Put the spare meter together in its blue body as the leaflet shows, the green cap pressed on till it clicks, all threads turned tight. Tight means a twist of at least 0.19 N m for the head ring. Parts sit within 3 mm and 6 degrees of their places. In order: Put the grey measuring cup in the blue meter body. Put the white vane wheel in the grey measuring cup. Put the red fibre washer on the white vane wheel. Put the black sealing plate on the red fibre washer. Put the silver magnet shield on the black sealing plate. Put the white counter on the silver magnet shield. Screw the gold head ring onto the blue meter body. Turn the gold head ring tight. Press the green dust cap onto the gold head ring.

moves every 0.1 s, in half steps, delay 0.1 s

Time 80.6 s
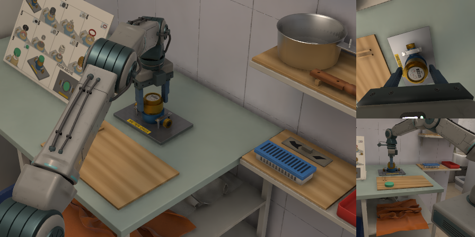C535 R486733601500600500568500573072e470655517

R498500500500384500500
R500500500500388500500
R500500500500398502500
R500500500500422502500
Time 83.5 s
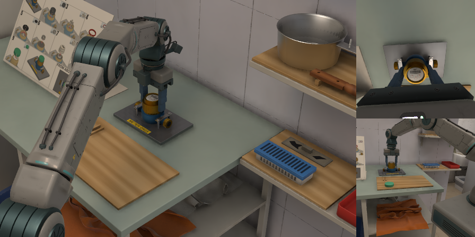C535 R486733601499600501558501419059e462653519

R499498496499622498500
R499498498498622500500
R499498498498622500500
R499498498498622500500
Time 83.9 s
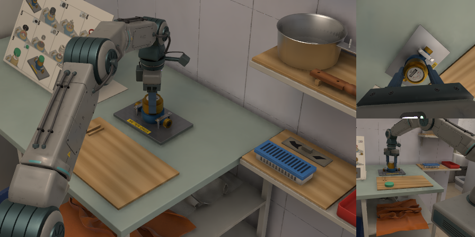C535 R486733601500600501478501402059e457654520

R499498498498622500500
R499498498500622500500
R499498498500622500500
R498498500500622500500
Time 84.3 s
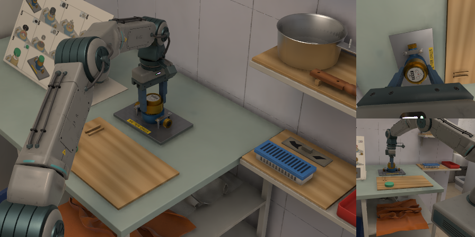C535 R486733601500600500413500451059e453654522

R500498500500616500500
R500498500500604500500
R500498500500570500500
R500498500500532500500
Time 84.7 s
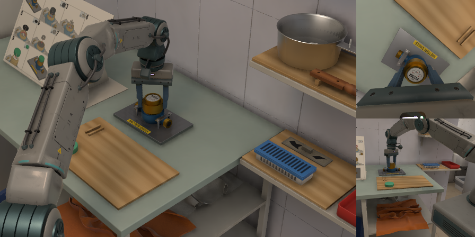C535 R486733601500600500402500518059e450656523

hold
hold
R500498500500500500513
hold
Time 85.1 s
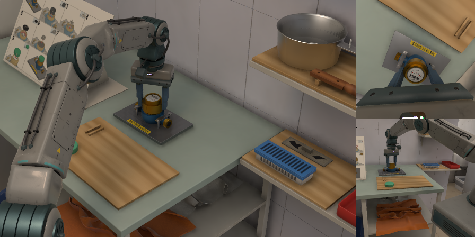C535 R486733601500600500402500521061e450656523

hold
hold
hold
R500500498500488500500
R500500498500472500500
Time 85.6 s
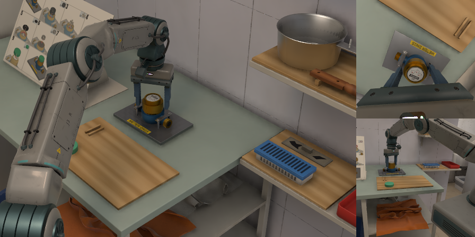C535 R486733601500600500402500519072e450656523

R500500500500442500500
R500500500500412500500
R500498500500392500500
R500498500500386500500
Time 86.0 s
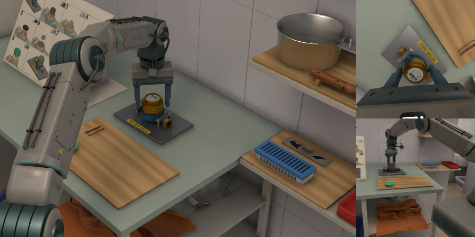C535 R486733601500600500406500466072e452655522

R500500500500386500500
R500500500498386501500
R500500498498386501500
R500500500500386502500
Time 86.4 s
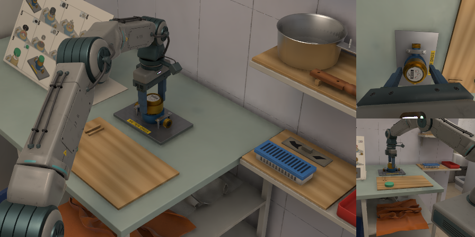C535 R486733601500600500458500409072e456654521

R500500500500386500500
R500500500500386500500
R500500500500386502500
R500500500500386502500
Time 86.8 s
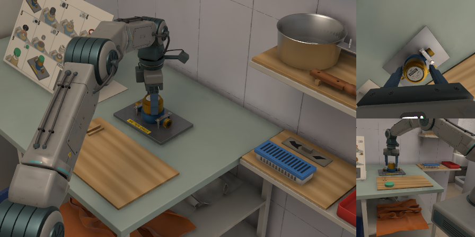C535 R486733601500600500534500406072e460653520

R500500500500386500500
R500500500500386500500
R500498500500386502500
R500500500500386502500
